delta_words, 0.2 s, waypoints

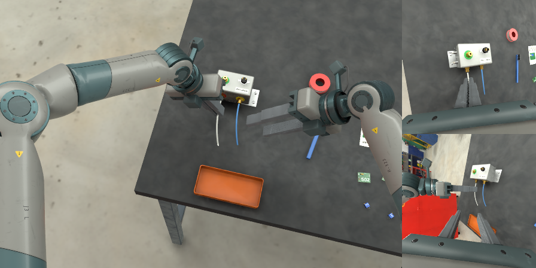R 125 978 442, -72 69 11, 68 73 -10, 50. L 34 1095 539, 39 92 4, 90 -38 -21, 3. Camera 1133, -1 92 40, 100 1 0

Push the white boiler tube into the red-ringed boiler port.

R right 0 L right 1 away 5 tipaway 0 close 3
